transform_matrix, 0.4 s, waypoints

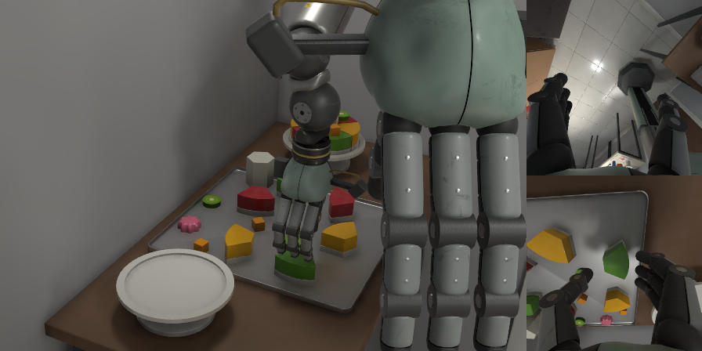R 387 -309 83, 0 -1 -100, 46 89 -1, 63, tips 0 -41 145, 23 39 146, 0 39 146, -23 39 146. L 430 358 515, 0 0 -100, 0 -100 0, 126, tips 0 76 145, 23 -74 147, 0 -74 147, -23 -74 147. Base. Camera 542 699 741, -7 -88 -47, -100 6 4
right matrix: -0.889 0.458 0.000 0.387 0.458 0.889 -0.006 -0.309 -0.003 -0.005 -1.000 0.083; gripper: 0.063; thumb: 0.000 -0.041 0.145; index: 0.023 0.039 0.146; middle: 0.000 0.039 0.146; ring: -0.023 0.039 0.146
left matrix: 1.000 -0.001 -0.001 0.430 -0.001 -1.000 0.000 0.358 -0.001 0.000 -1.000 0.515; gripper: 0.126; thumb: 0.000 0.076 0.145; index: 0.023 -0.074 0.147; middle: 0.000 -0.074 0.147; ring: -0.023 -0.074 0.147
base: 0.000 0.000 0.000

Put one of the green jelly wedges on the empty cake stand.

right matrix: -0.886 0.464 0.006 0.391 0.464 0.886 -0.004 -0.308 -0.008 -0.001 -1.000 0.041; index: 0.023 0.040 0.146; middle: 0.000 0.040 0.146; ring: -0.023 0.040 0.146
left matrix: 1.000 -0.001 0.000 0.430 -0.001 -1.000 0.000 0.358 0.000 0.000 -1.000 0.515
